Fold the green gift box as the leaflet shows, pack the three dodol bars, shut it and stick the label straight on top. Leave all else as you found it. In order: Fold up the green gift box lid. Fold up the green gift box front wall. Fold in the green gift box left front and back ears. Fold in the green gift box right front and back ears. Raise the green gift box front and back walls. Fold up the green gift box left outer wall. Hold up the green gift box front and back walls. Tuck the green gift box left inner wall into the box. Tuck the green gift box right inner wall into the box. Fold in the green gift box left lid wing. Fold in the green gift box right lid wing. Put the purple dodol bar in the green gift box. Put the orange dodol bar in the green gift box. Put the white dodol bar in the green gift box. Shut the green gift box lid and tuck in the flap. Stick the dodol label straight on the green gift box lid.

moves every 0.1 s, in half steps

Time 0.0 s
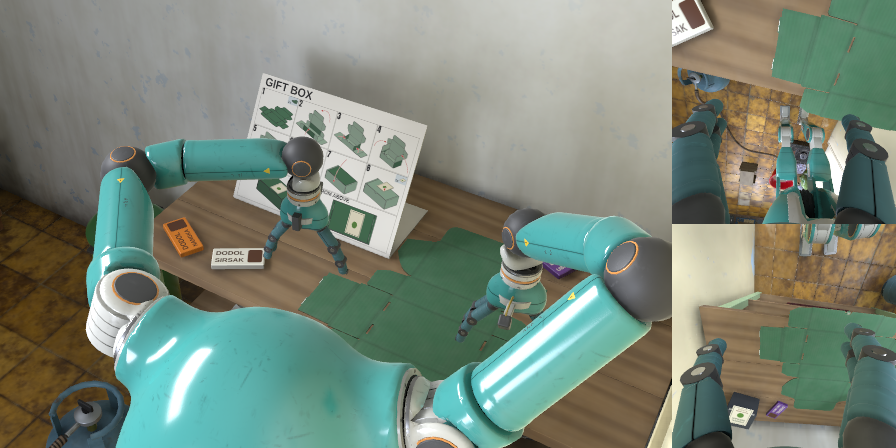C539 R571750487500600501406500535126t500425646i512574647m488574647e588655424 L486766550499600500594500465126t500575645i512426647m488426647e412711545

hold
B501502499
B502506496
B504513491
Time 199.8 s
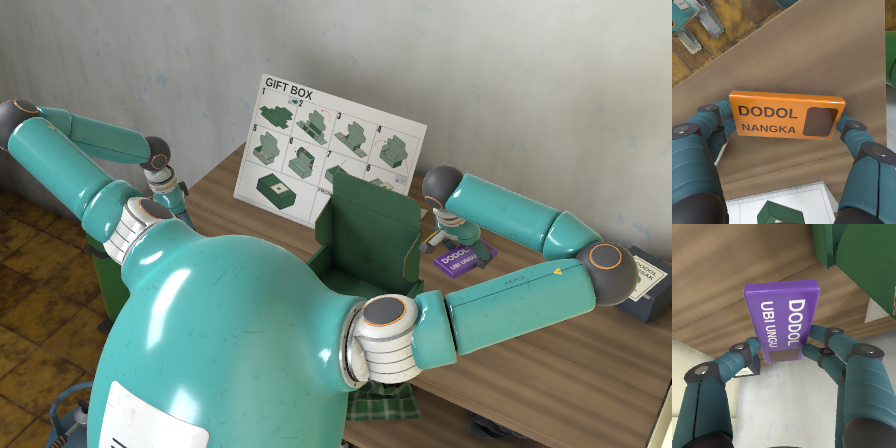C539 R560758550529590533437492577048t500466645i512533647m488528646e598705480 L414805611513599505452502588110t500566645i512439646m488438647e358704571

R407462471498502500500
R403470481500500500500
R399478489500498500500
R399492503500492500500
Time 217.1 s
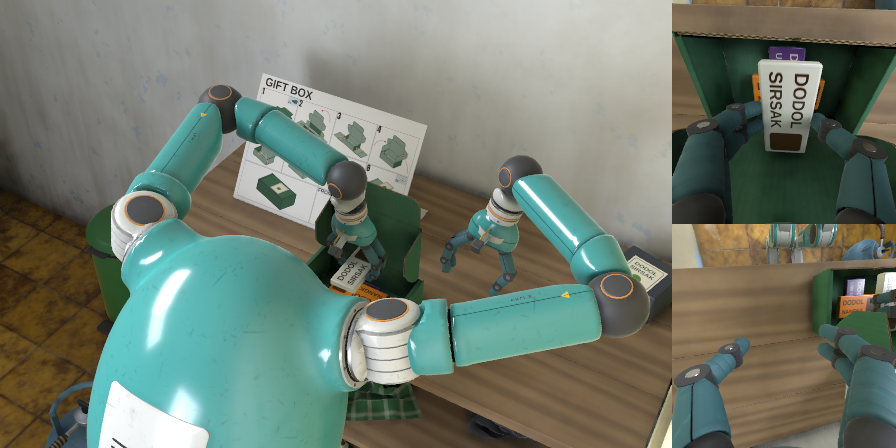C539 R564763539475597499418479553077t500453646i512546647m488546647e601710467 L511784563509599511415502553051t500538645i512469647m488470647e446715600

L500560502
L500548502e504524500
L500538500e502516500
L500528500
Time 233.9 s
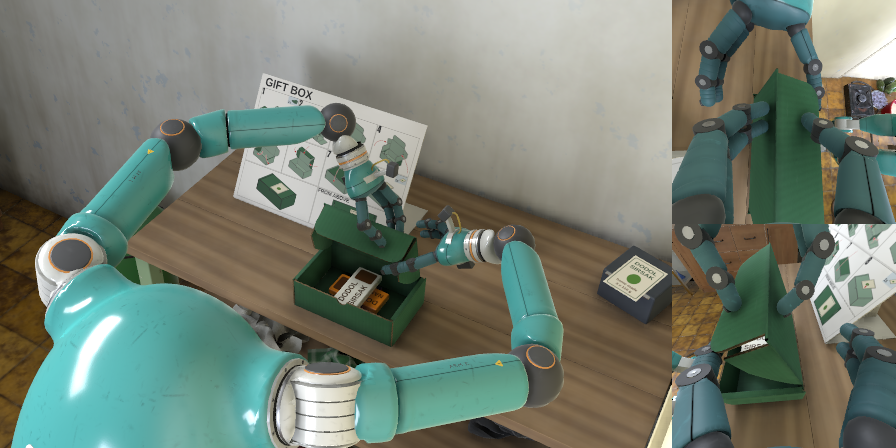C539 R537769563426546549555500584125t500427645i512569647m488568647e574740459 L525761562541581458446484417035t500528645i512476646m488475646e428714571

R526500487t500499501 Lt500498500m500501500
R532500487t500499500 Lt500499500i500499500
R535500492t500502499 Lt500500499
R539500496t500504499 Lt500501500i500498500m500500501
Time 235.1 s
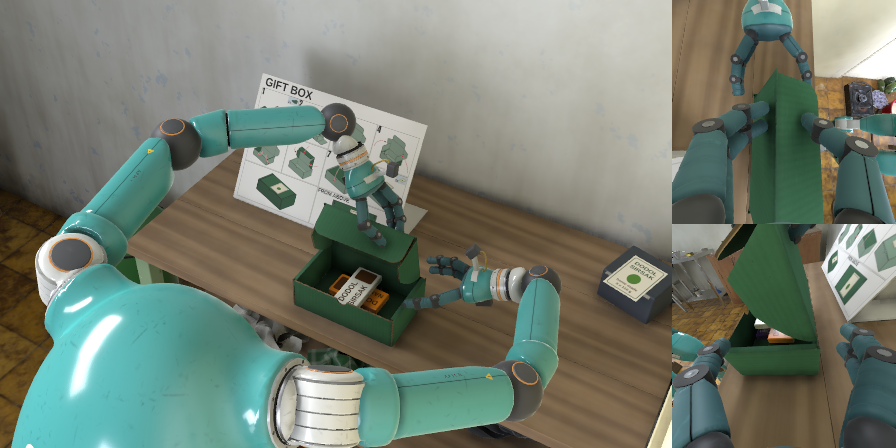C539 R543786554412532535541513590122t500430645i512569647m488569647e568755464 L525761562541581458446484417035t500528645i512476646m488474647e428714571

R486540484496490514500
R490520485497492508500 Li500499500
R492508485498494504500
R495500489
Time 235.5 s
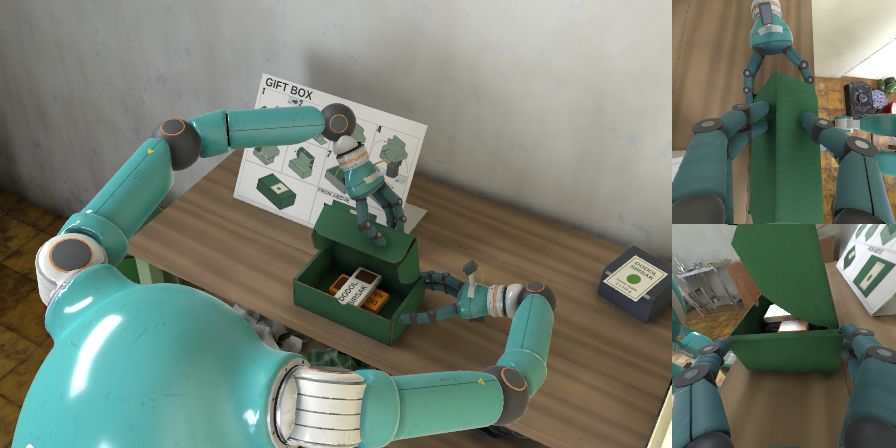C539 R540792550408526529534517592123t500430645i512569646m488571646e565760466 L525761562541581458446484417036t500528645i512475646m488475647e428714571

hold
Rm500496501
Ri500498501m500495502 Li500501500
Rm500494502
Rm500493502
hold
Rm500492502
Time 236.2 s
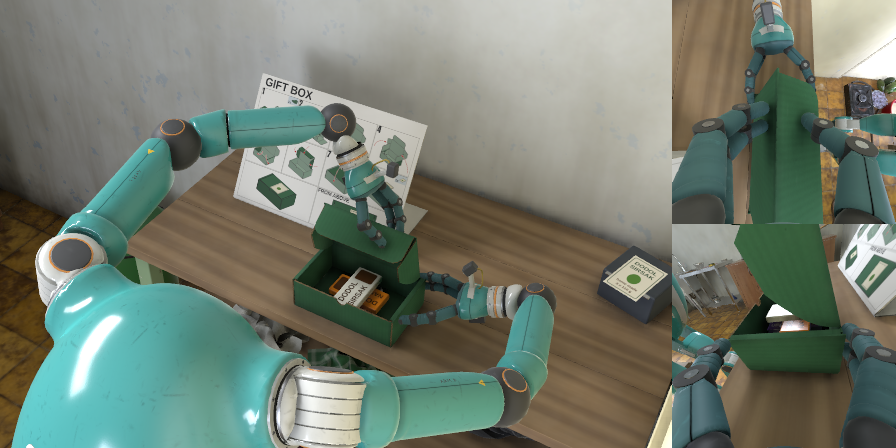C539 R540792550408526529534517593123t500430645i512570647m488571646e566760465 L525761562541581458446484417036t500528645i512476646m488475647e428714571

Ri500498500
Rm500492502 L500508500504500498500i500499500
Ri500499500m500492503 L495516493515496492500m500500499
L490522483526492485500m500499500
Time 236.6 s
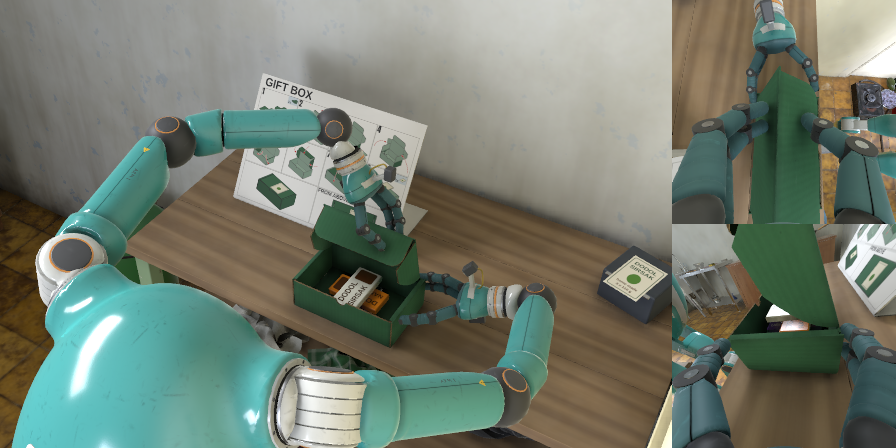C539 R540792550408526529534517593122t500430645i512568647m488570646e566760465 L524763561545582464447492415035t500528645i512475646m488475646e425713572

R498500498 L485524476530494483500m500499500
Ri500501500 L485526474530496483500i500501500m500501500
L487528476530498481500t500499500
Rm500492503 L487528476532500481500m500502500
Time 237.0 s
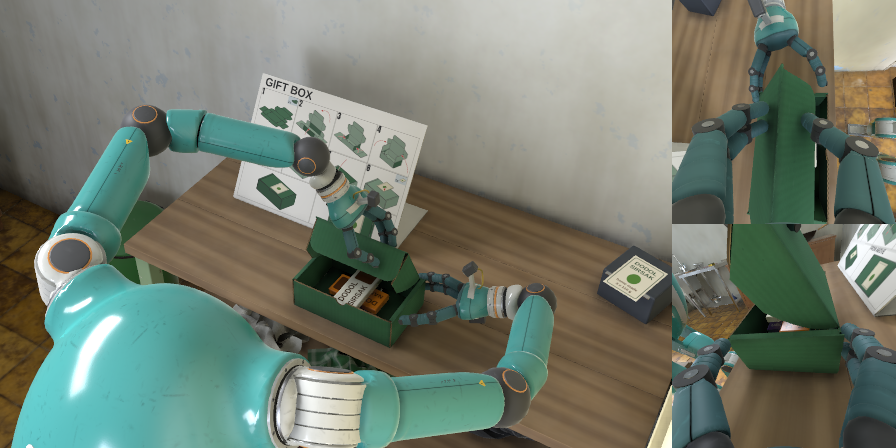C539 R540792549408526529534517592123t500430645i512569646m488570646e566760465 L521767556557581483450518415035t500528645i512476646m488475646e415708574

Rm500491503 L486530478532500483500t500498500i500501500e484468496
L488532481530500483500
L488534483530500483500t500498500
L490532485528500485500
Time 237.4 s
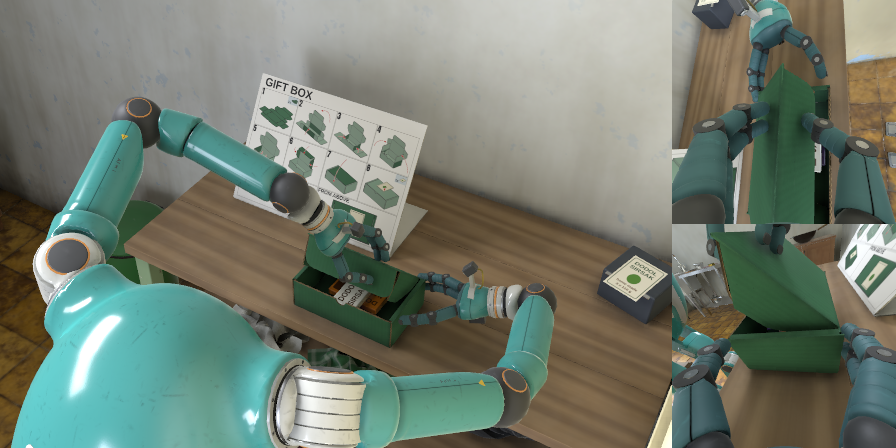C539 R540792549408526529534517592123t500430645i512570646m488570647e566760465 L517773550566575500453541422035t500528645i512476646m488475646e412704574

Rm500490502 L497520494517500490500t500499500
L502508500507500495500i500499500m500501500
Lm500500499
L504504504m500499500
Lm500501500
Lt500498500i500501500
Lt500497500i500502500m500503500
hold
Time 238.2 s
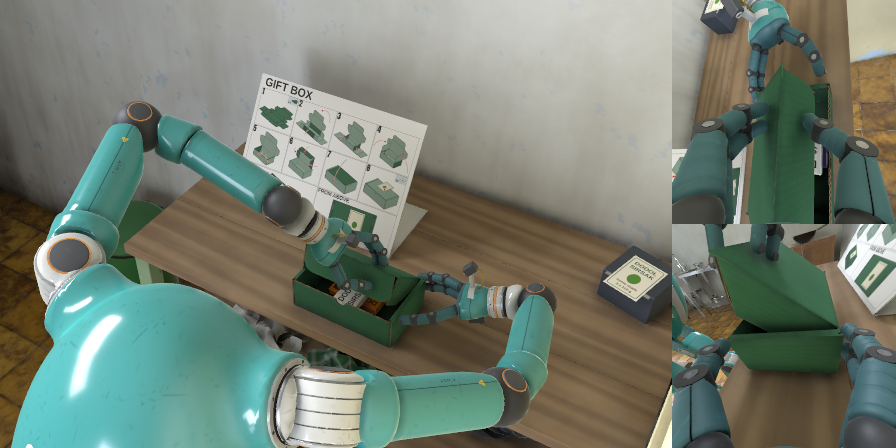C539 R540792549408526529534517592122t500430645i512570646m488569646e566760465 L517774549569572503454546424035t500528645i512476646m488475646e412707574

L502506504504500498500i500501500m500502500
Rm500490503 L500516502511500495500t500499500i500499500m500501500
L498526498517500490500e501536506
L498530498521500488500t500500501m500500499
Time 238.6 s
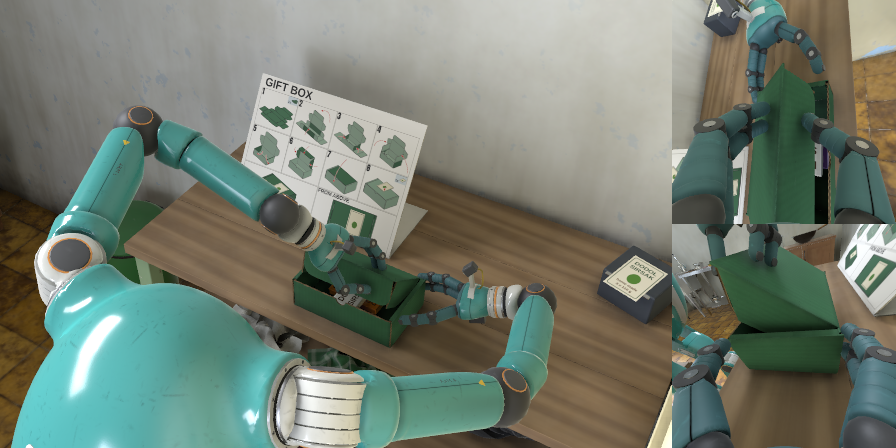C539 R540792549408526529534517592123t500430645i512570646m488570646e566760465 L516776548571570507456553427035t500528645i512477646m488475646e411710575

L500530498521500488500i500498500
Rm500489503 L500528500522498486500t500498500i500499500
L500528500522498486500t500496499i500501500m500501500
L500526500522498486500t500494499i500502500m500502500
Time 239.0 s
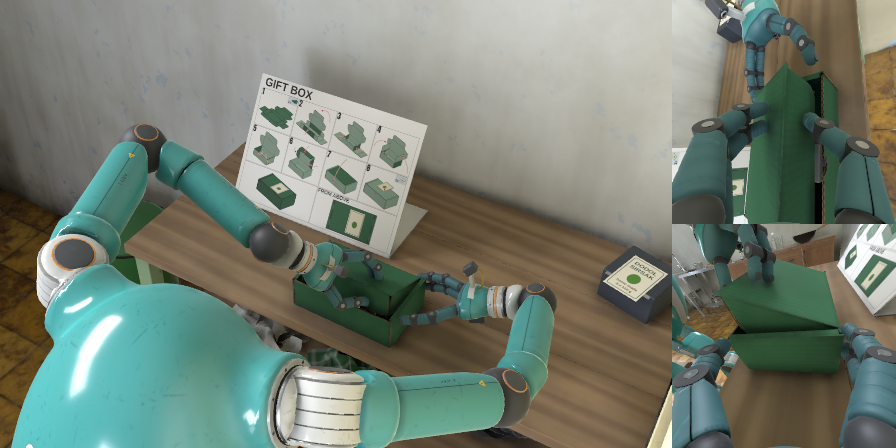C539 R540792549408526529534517592123t500430645i512570646m488570646e566760465 L515782547577561516461566436037t500529645i512475646m488475646e411721576

Rm500488503 L502522502521498488500i500503500m500503500
L504514504515498492500
Lt500497500
L505508509t500500501i500499500m500503499
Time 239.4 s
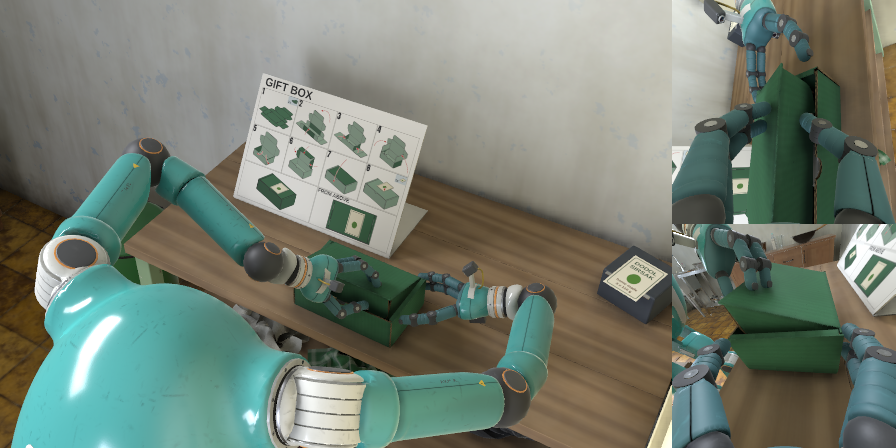C539 R540792549408526529534517592123t500430645i512570646m488570646e566760465 L515784546580555522465574442033t500526644i512478646m488474646e412728576

Lt500501501
Rm500487503 Lt500502501i500498500m500502500
Li500498500
Lt500503501m500502500
hold
Rm500487503 L505506509500500500500i500499500
Rm500486503 L502502504489502509500e500474500
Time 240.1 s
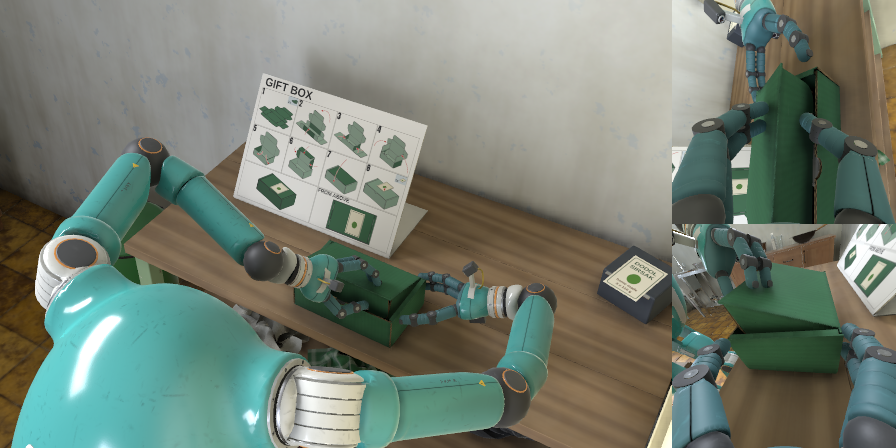C539 R540792550408526529534517592122t500430645i512570646m488570646e566760465 L515784546580557520464572441035t500526644i512475646m488473647e411728576

L498498502476502515500
L498496500470500519500
Rm500490503 L500494500470500519500t500499500i500501500m500504499e504444496
Rm500492502 L500494500470500517500t500497500i500502500m500506499
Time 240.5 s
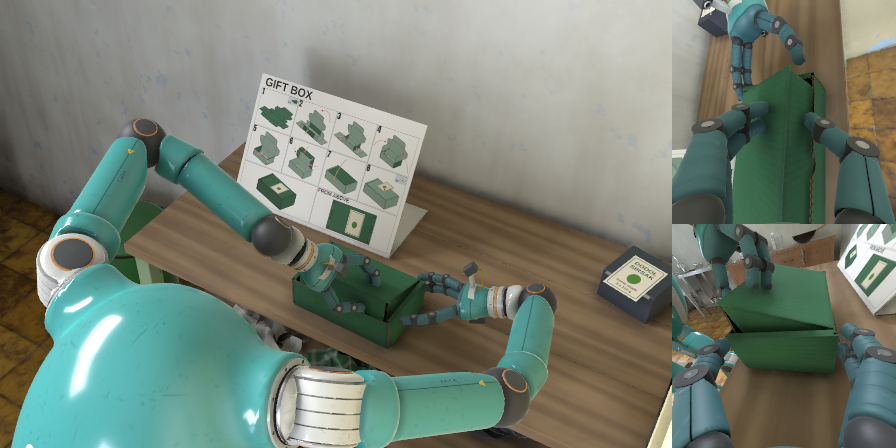C539 R540792549408526529534517592120t500430645i512570646m488565648e566760465 L514783545571570506455552428040t500531646i512475646m488472647e411717576

Rm500493502 L500492500472500517500t500494499i500503500
Rm500495502 L500496496476500515500m500507499
Rm500497501 L501500494481500512500t500494498i500502499m500506499
Rm500498501 L499510494t500495499
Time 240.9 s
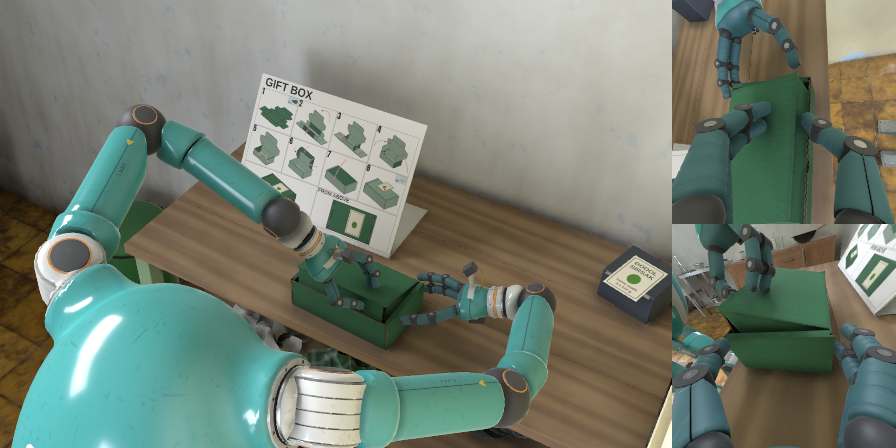C539 R540792549408526529534517592119t500430645i512570646m488563649e566760465 L513782544564577495451536421033t500526645i512478646m488473647e413708574

Rm500500501 L497514494496500502500t500498499m500505499
Rm500501500 Lt500499500i500499501m500504500
Rm500502499 Lt500501500i500498501
Rm500502499 Li500498501m500503500
Rm500504498 Lt500502500
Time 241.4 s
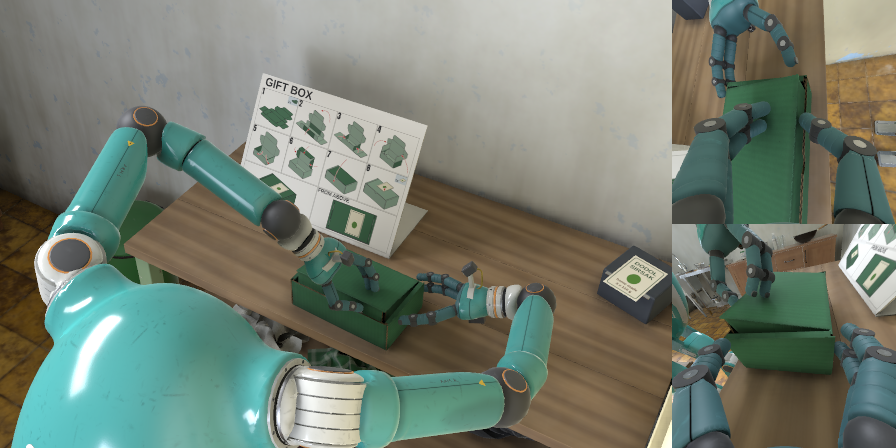C539 R540792549408526529534517593120t500430645i512570646m488565648e566760465 L513784543564577494451535420033t500526645i512477646m488473647e413709575

L500504500t500502501i500496501m500501500
Rm500503499 L500512498
L500498500i500497500m500501499
hold
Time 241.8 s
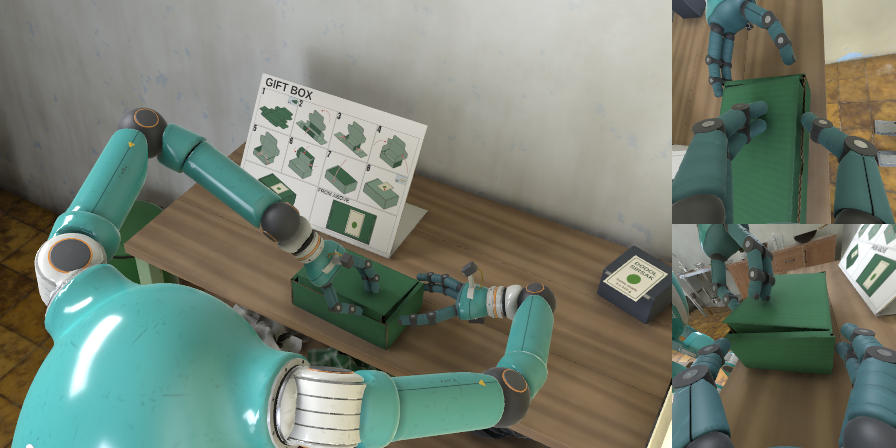C539 R540792549408526529534517593122t500430645i512570646m488568647e566760465 L513785543564577494450535420037t500528646i512474647m488473647e413710575

Rm500501500
hold
hold
L500504500
L500514498
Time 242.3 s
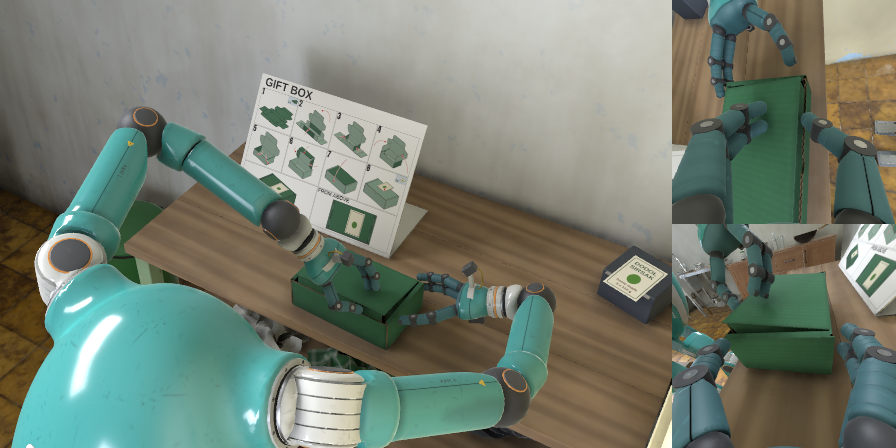C539 R540792549408526529534517593122t500430645i512570646m488569647e566760465 L513785543564577494450535420037t500528646i512473646m488474646e413710575

L500524496
L498526496
L498524496m500500501
L498518498
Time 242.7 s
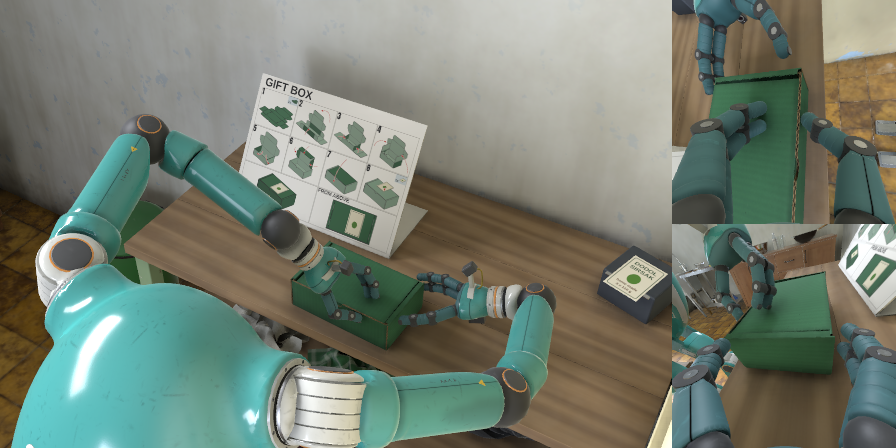C539 R540792549408526529534517593122t500430645i512570646m488569647e566760465 L512789542564577494451535420038t500528646i512473646m488472646e413714575

L500510498
L498510498
L498512498m500502501
L500510500m500504500
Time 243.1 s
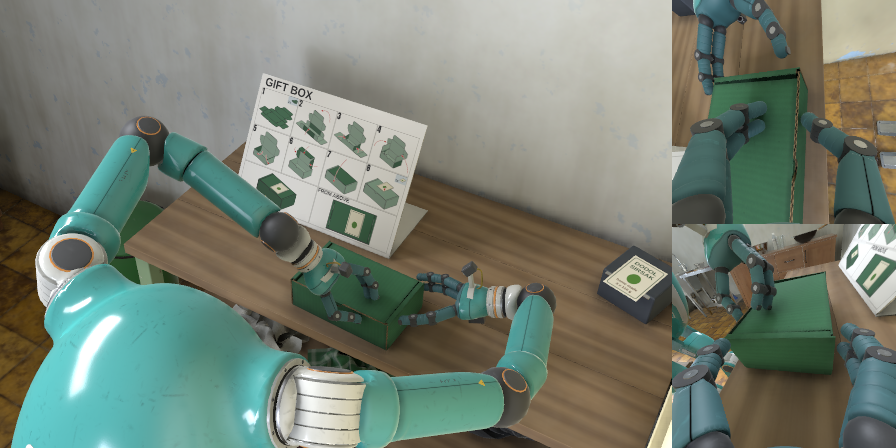C539 R540792549408526529534517593122t500430645i512570646m488569647e566760465 L512789542564576495451536421038t500528646i512473646m488471647e413715575

hold
Lm500505500
L500508500m500505500
Lm500506500
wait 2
R513498508 L500488500m500507500
R527496513 L500468498
R540486506 L502446500m500502500
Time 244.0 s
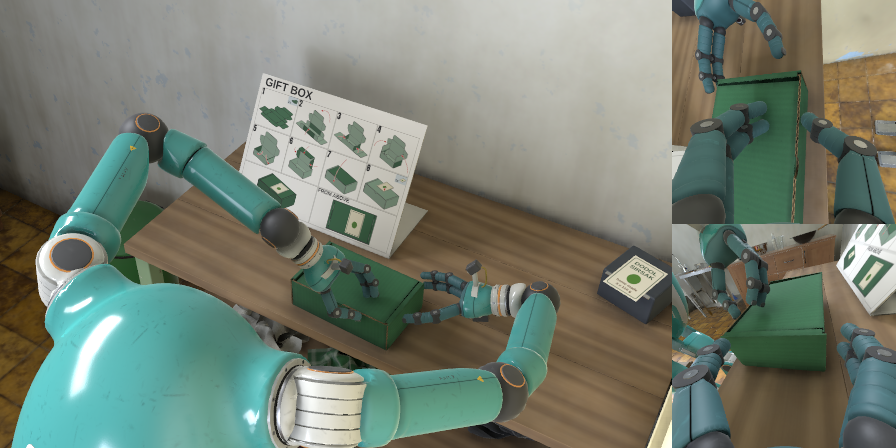C539 R543791551408526529534517593122t500430645i512570646m488569647e565759468 L512786542564577494451535420035t500528646i512473646m488477647e413713575

R547476493 L500442500m500497500
R552468486 L500462498e497464494
R548470483 L500488498e498486498
R531480489 L500500500e496498502
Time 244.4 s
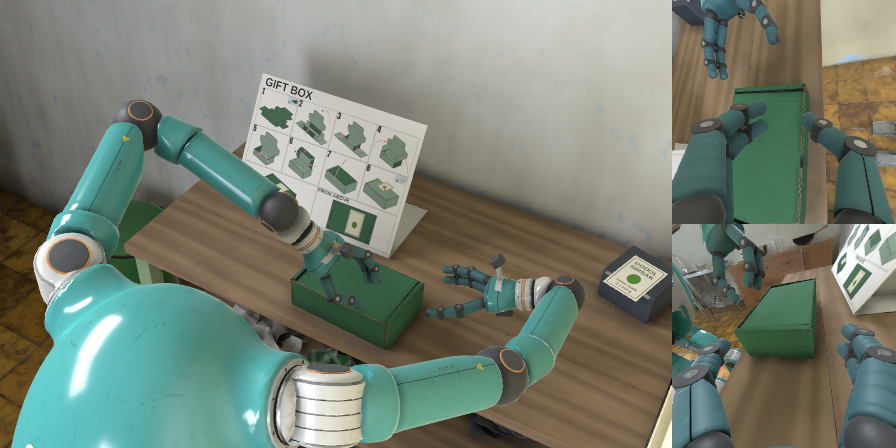C539 R553785548408526529534517593122t500430645i512570646m488569647e565754471 L512778542564577494451535420037t500528646i512473646m488474647e412706574

R512492497 Le500500500
hold
hold
hold
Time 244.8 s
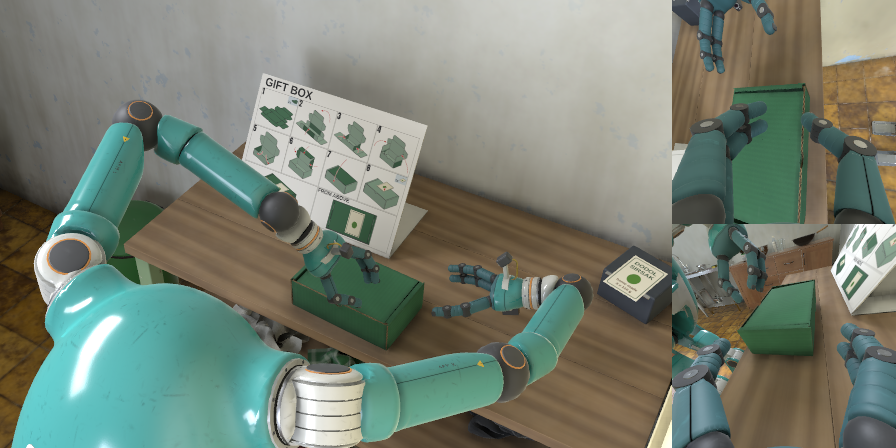C539 R555784548408526529534517593122t500430645i512570646m488569647e565753472 L512778542564577494450535420037t500528646i512473646m488474647e412706574

R520498498506510487500t500505500i500495500m500496500 L499500512510522503500t500504500i500496500m500495500
R541494496509518473500t500513500i500488500m500488500 L496498522520542504500t500512500i500488500m500487500
R547490495510522467500i500488500 L497494526522548504500t500516500i500484500m500484500
R545492497510524467500t500509500i500488500m500489500 L497496526524550505500
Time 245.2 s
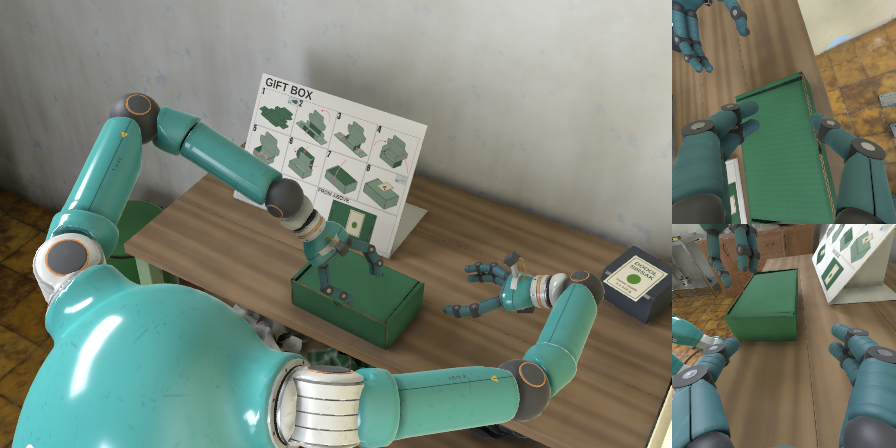C539 R564783547419541542548504588100t500442645i512558647m488558647e571750461 L512778546558580486429542443061t500540646i512462647m488462647e411701573

R546492499512524467500t500505500i500488500m500489500 L497496528524550505500i500493500
R546494499512522467500t500504500i500488500m500489500e523470440 L497498526523550507500
R545494497510522467500t500505500i500488500m500489500 L497498524523552507500
R545494497510522469500t500506500i500488500m500489500 L497498524524552505500
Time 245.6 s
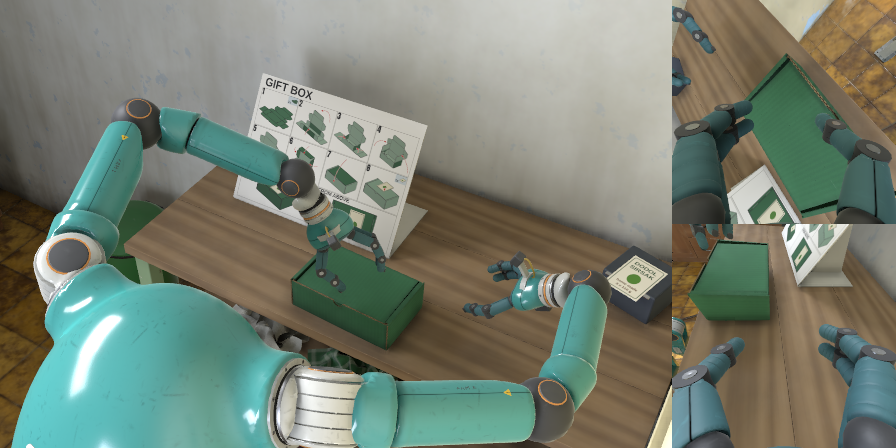C539 R574782547440555558560484578081t500447646i512544647m488546647e576744447 L511777552549585480413545482069t500544646i512458647m488458647e412705574

R544494499512522469500t500508500i500488500m500488500 L495498524524550505500
R546494499512522467500t500509500i500488500m500488500 L497496524524550505500e516504498
R544494499510522467500t500509500i500488500m500488500 L497496524523550507500
R544496499510524467500t500509500i500488500m500488500 L497496524523550507500
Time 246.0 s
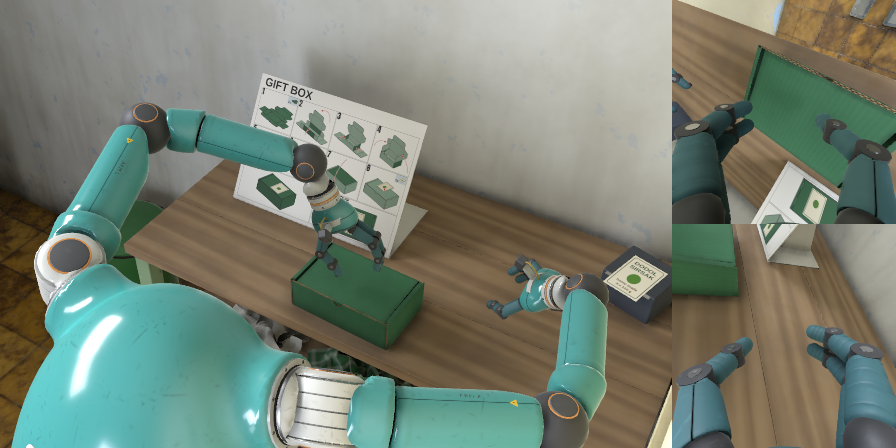C539 R585780547466562571566462565057t500457646i512531647m488532647e578739437 L510776557537590478412542523069t500544646i512458647m488458647e415707574

R544496499512524467500t500511500i500488500m500487500 L497498524524550505500
R544498499512522469500t500512500i500495500m500493500 L497498526524548505500
R546496499510522469500t500512500i500495500m500494500 L497498524524550505500
R546496499510524467500t500512500i500497500m500496500 L497498524524550505500e521492492
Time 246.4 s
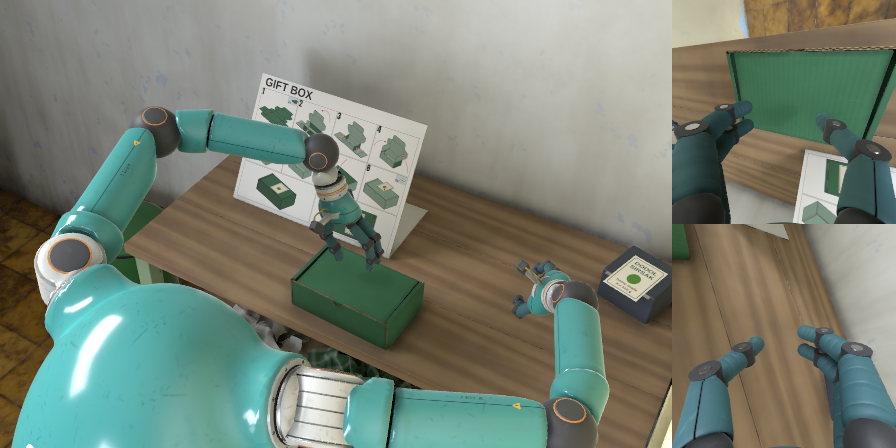C539 R596779547495561579564441550035t500471646i512522647m488522647e579734430 L509776563526595482427532561069t500544646i512458647m488458647e419709573

R546496499510524467500t500502499i500497499m500496499 L498496522524548505500
R544496499510522469500t500502500i500498500m500498500e501470492 L498496522522546504500
R540496500509518471500t500504499i500498499m500497499e500484496 L498498520519542506500
R534496502509516475500t500512497i500493498m500492498e499514494 L498498520520538504500
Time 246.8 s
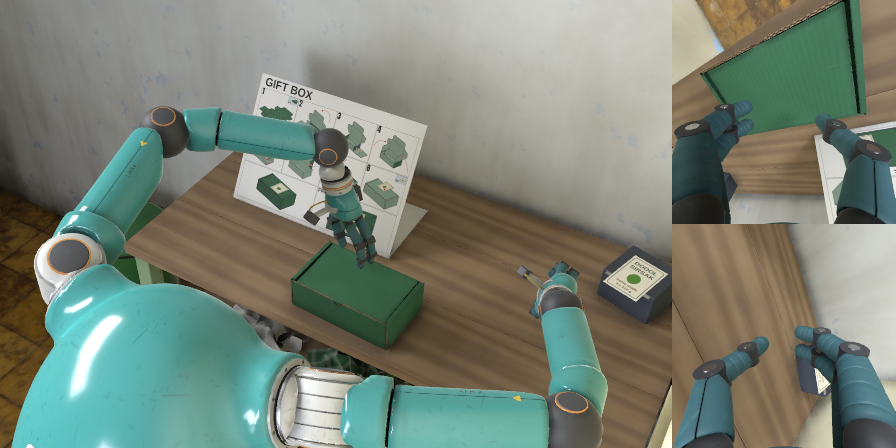C539 R605778547520554582554424536026t500476645i512519646m488519646e579728428 L508775568518598490452518586069t500544646i512458647m488458647e423707571

R536496502509518475500t500504500i500500501m500501500e497544492 L498496518520538504500
R540498500509520471500t500504499i500496499m500497499e495566493 L496500518519542506500
R548496501512522467500t500498502i500503501m500504501 L496498522522548504500
R550492502512524465500 L495496524524550505500
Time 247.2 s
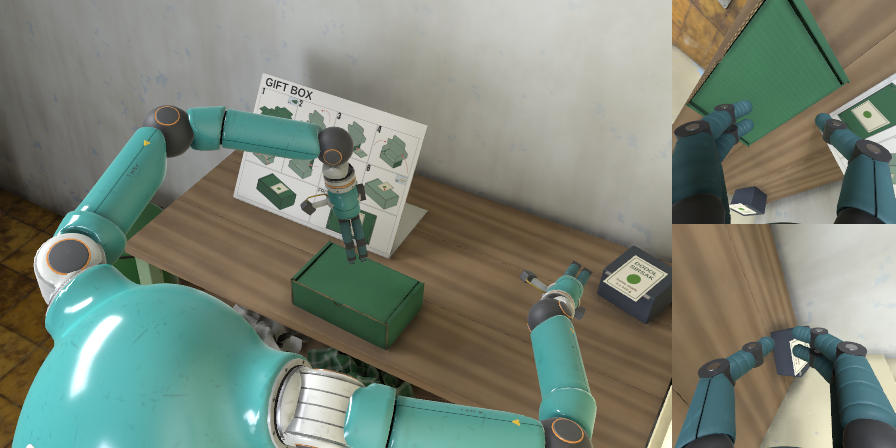C539 R615777547542541581541412523020t500480645i512517646m488517646e578740426 L507775572513599500483503599069t500544646i512458647m488458647e426706570

R548492501512524465500t500498501 L497496524524548505500
R548494501512524465500 L498498522524548505500
R548496501512524467500 L496498522523550507500e502488496
R546496501512522467500 L495498524523550507500e498486496
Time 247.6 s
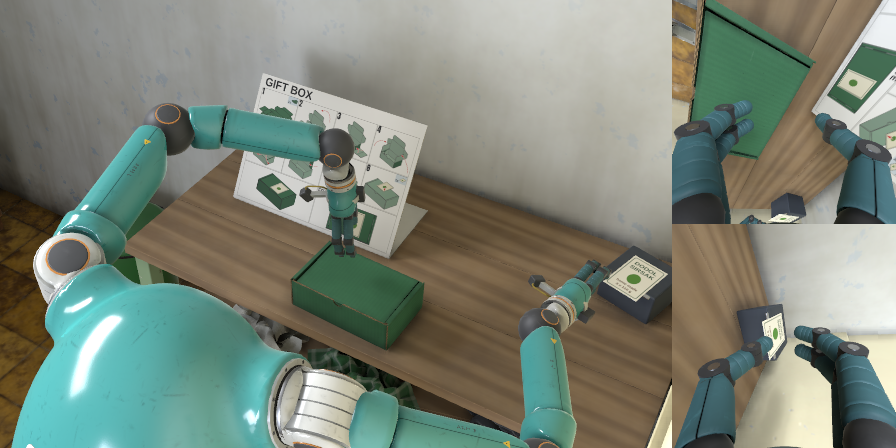C539 R626776547564522574521403510024t500479645i512519646m488519646e573757430 L507774578512599512521485597069t500544646i512458647m488458647e426705570

R542496503510520469500 L496496522522548504500
R534498502509516475500 L494498521522546504500
R526498501506512481500 L494502519520540504500
R514498502503508488500 L499498512512524503500
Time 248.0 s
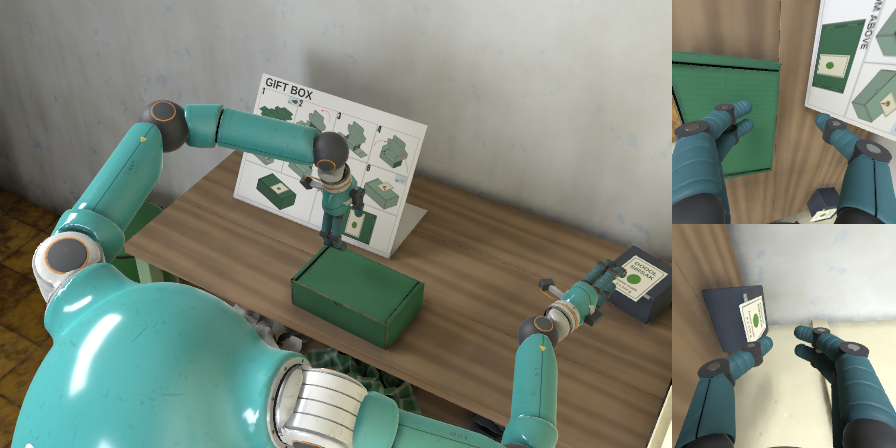C539 R633775547574507567505400504024t500479645i512519646m488519646e568768435 L506774582514596523551473582069t500544646i512458647m488458647e424704570

R504498500
L500500500500502500500
hold
hold
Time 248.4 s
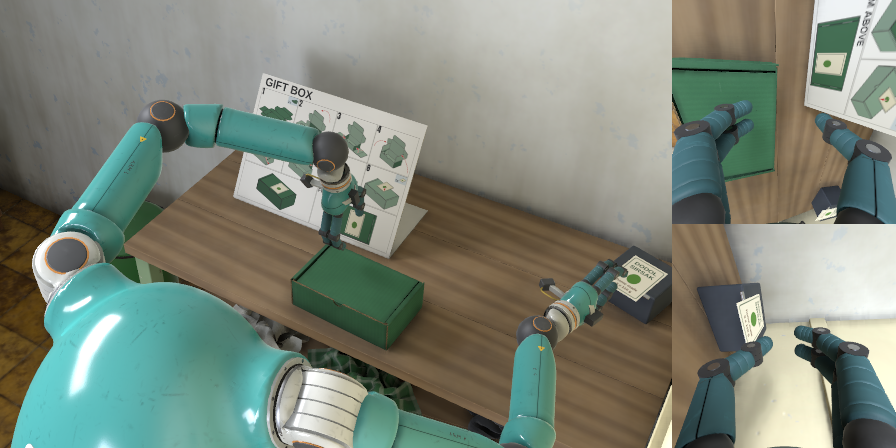C539 R633775547575506566504400504024t500479645i512519646m488519646e567769436 L506774582515596523553473581069t500544646i512458647m488458647e424704570

R502532502t500501500i500499500m500499500
R506562505500498500500t500502500m500498500
R511566509t500506498i500496499m500496499e478536520
R517548514502498498500t500502500i500499500m500499500e483526528
